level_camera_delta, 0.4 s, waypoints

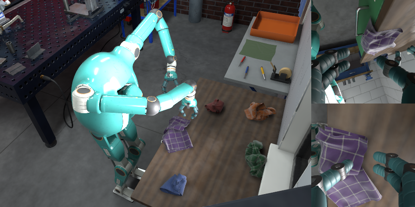R 150 1211 1126, 1 100 -1, 97 -1 -23, 32, tips 0 -25 145, 12 24 147, -12 24 147. L 45 1202 1319, -7 61 -79, 88 -33 -34, 43, tips 0 31 146, 12 -29 147, -12 -29 147. Base. Camera 2078, -3 70 71, 100 4 0

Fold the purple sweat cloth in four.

R419494378500457500501t500500500i500501500m500501500 L500500500500500500499t500500500i500500500m500501500 B500500500
